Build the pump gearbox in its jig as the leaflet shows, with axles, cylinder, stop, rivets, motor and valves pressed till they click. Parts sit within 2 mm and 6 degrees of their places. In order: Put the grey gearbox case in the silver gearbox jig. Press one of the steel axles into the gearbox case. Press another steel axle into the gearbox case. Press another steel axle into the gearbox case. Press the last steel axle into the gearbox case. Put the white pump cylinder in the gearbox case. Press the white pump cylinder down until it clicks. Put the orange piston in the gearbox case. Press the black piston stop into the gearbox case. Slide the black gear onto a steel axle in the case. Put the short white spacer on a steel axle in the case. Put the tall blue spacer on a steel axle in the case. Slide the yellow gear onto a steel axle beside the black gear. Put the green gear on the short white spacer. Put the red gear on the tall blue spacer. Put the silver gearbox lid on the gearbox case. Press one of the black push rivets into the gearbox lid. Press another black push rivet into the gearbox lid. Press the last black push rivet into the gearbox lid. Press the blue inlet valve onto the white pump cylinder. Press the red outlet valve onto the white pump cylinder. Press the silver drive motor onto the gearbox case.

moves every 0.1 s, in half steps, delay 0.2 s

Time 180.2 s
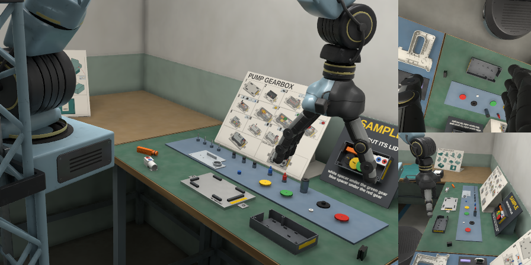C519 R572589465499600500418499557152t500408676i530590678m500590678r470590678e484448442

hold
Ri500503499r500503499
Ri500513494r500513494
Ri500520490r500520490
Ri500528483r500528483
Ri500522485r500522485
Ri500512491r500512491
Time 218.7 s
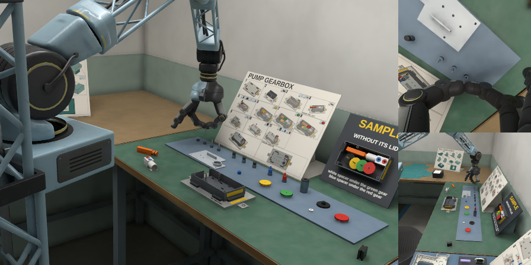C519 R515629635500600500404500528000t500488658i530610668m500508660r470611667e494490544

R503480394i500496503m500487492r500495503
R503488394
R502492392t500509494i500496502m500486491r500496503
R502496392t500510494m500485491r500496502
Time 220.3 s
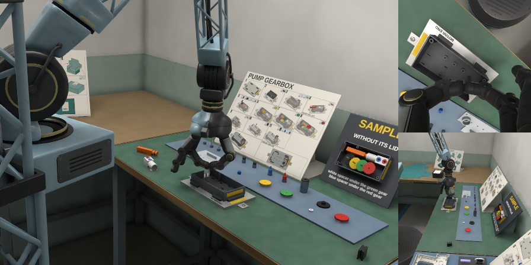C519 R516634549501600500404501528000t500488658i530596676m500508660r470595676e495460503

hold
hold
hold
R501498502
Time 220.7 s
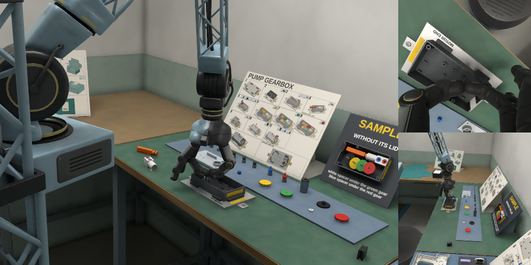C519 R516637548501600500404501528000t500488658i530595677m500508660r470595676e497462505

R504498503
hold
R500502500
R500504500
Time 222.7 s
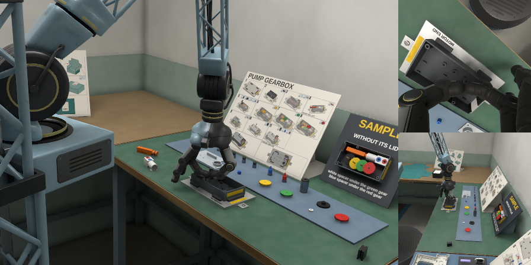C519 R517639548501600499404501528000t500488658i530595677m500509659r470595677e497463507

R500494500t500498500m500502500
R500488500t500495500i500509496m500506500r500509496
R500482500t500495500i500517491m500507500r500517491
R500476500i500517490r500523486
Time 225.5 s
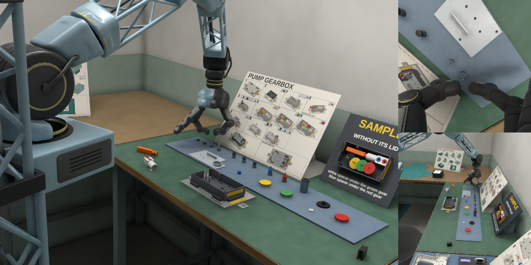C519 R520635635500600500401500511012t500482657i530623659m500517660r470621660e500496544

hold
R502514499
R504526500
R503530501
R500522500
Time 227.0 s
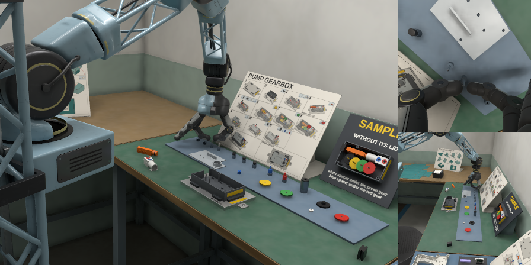C519 R521641635500600500401500511005t500485658i530623659m500513660r470620661e500500546

Rt500504500m500496500
Rt500499500m500499500
Rt500502499i500499500m500496498r500503497
Rt500502498i500498502m500495497r500501499
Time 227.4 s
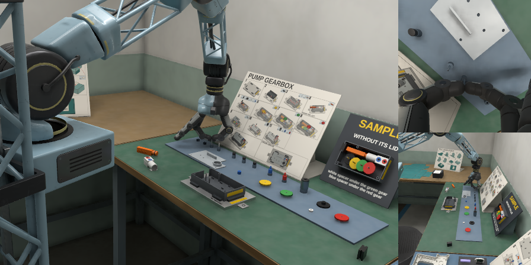C519 R521641635500600500401500511000t500489658i530623659m500509660r470620661e500500546

R500498500i500498502r500500499
R500490500t500503498i500499500r500501499
R500482500t500504498i500499501m500494497r500501499
R500478500i500498501r500502499
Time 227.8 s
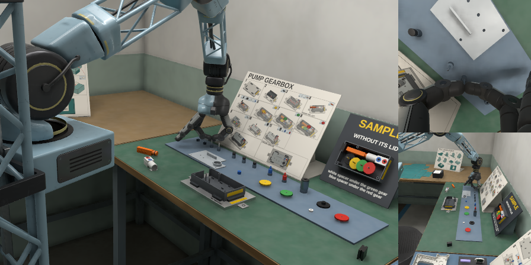C519 R521641635500600500401500511000t500488658i530619662m500509660r470618663e500500546

R501472488i500494504m500493496r500501499
R499464467t500505497i500497503m500492496r500501499
R498462438t500506497i500501499m500491495r500499501
R499466413i500504497r500496503
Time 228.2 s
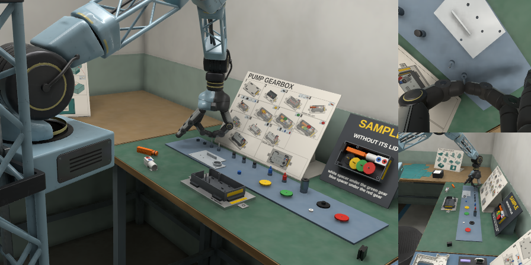C519 R521635633500600500401500511000t500488658i530612667m500509660r470616664e500494542

R502476396t500507496i500502498m500490494
R501484390i500502499m500489494r500498502e507442429
R499490391t500508495i500501499m500488493r500497502e506450432
R499492391e501452435
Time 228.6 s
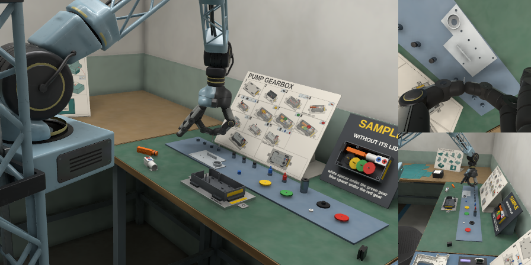C519 R521629617500600501401500511000t500489658i530612668m500509660r470613666e500483532

R501496390t500509495i500499500m500486492r500499501e500456437
R501498390t500509494i500496503m500486491r500502498
R501502390t500510494i500493504m500485491r500503498
R498504389m500484490r500502499
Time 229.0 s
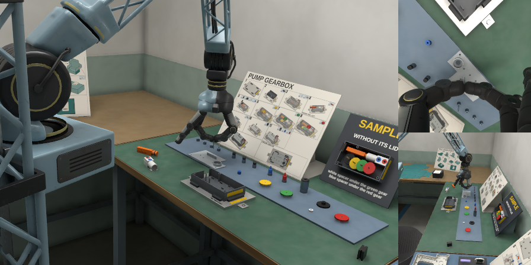C519 R521628593500600501401500511000t500489658i530612667m500509660r470607671e500472518

R499508391
R499512391t500511493i500495503m500483489r500500499
R500518393i500493503r500499500
R501524394r500497502
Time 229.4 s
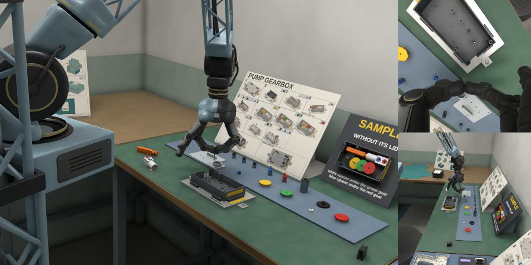C519 R521628569500600501401500511000t500489658i530605672m500509660r470609670e499464505

R500530411i500496502r500493504
R499534440i500496502
R500528469r500497502
R500516487r500497501
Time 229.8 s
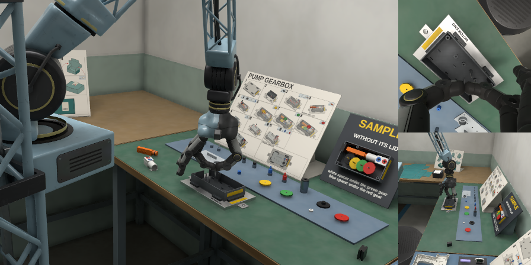C519 R521633547500600501401500511000t500489658i530598675m500509660r470606671e500461497

hold
hold
Rr500497501
Rr500496502
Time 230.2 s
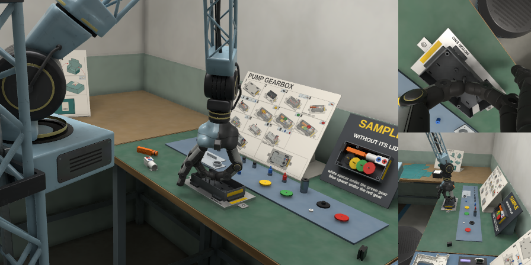C519 R520637543500600500401500511000t500489658i530595676m500509660r470600674e501463497

hold
R501500502
R502500504
R502500504
R501502502
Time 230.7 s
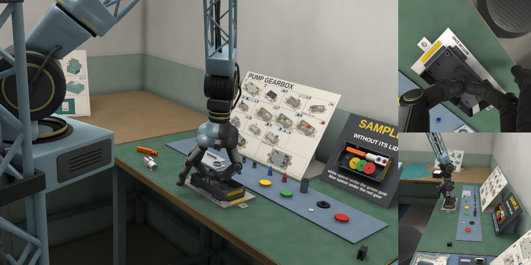C519 R521637543500600500401500511000t500489658i530595676m500509660r470596676e501463498

R500504500
R500504500
R500502500
hold
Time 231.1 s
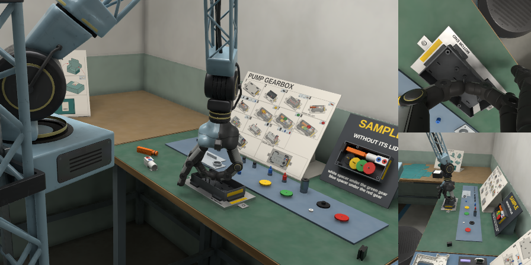C519 R521638543500600500401500511000t500489658i530595676m500509660r470595676e502463498

hold
R500506500
R500512500
R500514500
R500518500
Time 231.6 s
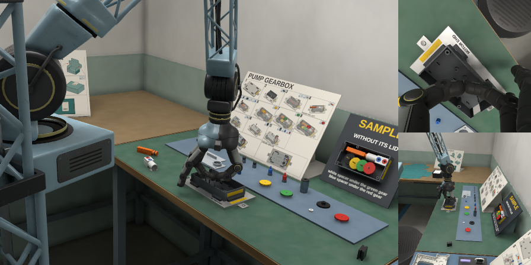C519 R521639543500600500401500511000t500489658i530595676m500509660r470595676e502464498

R500516500
hold
hold
R498510501t500505497m500490496
R498504501t500500501m500499500
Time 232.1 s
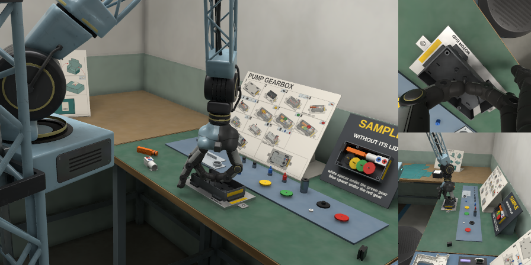C519 R521639543500600500401500511000t500489657i530595676m500510659r470595676e502464499

R500500500t500499500m500501500
R500498500
R500496500t500498500m500502500
R500494500m500502500
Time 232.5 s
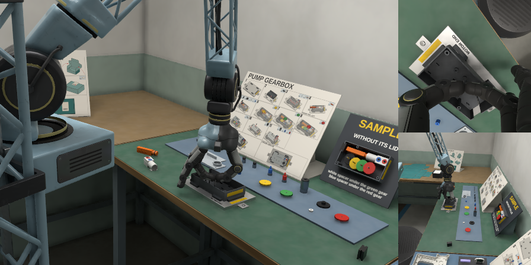C519 R521639543500600500401500511000t500489657i530595676m500510659r470595676e502464499

R500488500t500494500i500515492m500506500r500514492
R500482500t500494500i500520489m500505501r500519489
R500476500i500520488m500504501r500519488
R500474504i500515489r500516489
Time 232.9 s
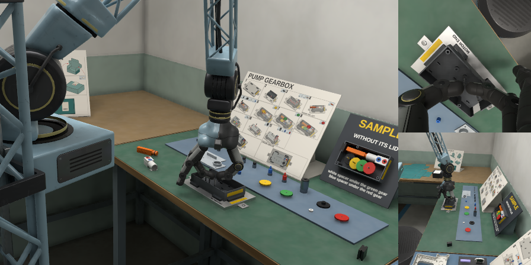C519 R521637544500600500401500512005t500485657i530602673m500513659r470602673e501463498

R502474526500498500500i500511491r500512491
R503474555m500501500
R504480583500498500500i500505496r500503497
R506488602500496500500
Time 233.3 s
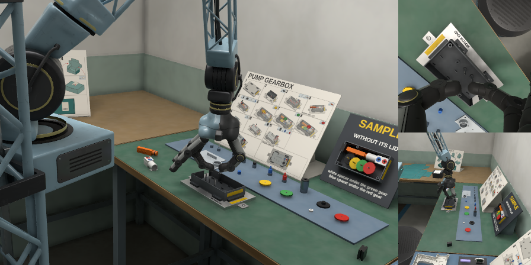C519 R521631549500600500401500511011t500482657i530622659m500516660r470623659e499461496

R508492610r500501498
R508496610500496500500r500504496
R508496610r500503497
R508500610500498500500r500503497
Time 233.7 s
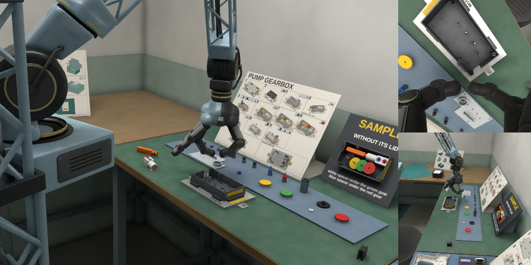C519 R523629569500600500400500509011t500482657i530625657m500517660r470620661e500464503

R508502610500496500500r500503497
R506504611r500503497
R506504611501496497500r500503497
R505506609r500503497
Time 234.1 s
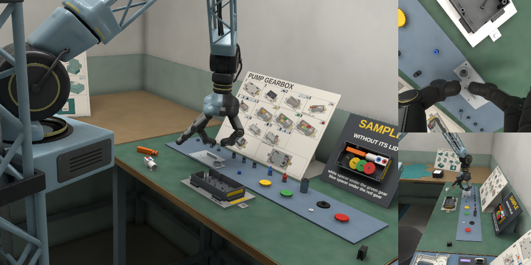C519 R525629593499600499400499506011t500482657i530625657m500517660r470619662e503473516

R507512608502496499500r500506494
R508518601
R506524580502498499500
R503524555
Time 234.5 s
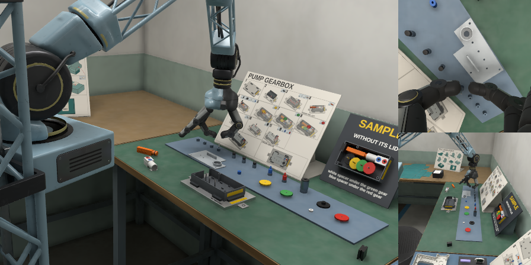C519 R526631619499600499400499503011t500482657i530625657m500517660r470618663e504489533

R502516526
hold
hold
hold
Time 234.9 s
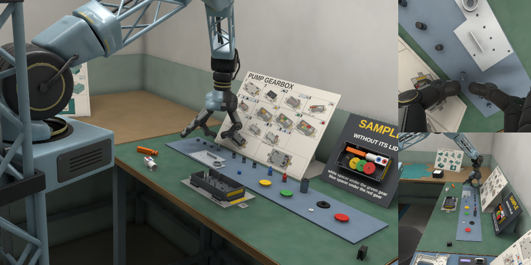C519 R527635626499600499400499503011t500482657i530625657m500517660r470619662e504495538

hold
R503514501
R504526503
R504530503
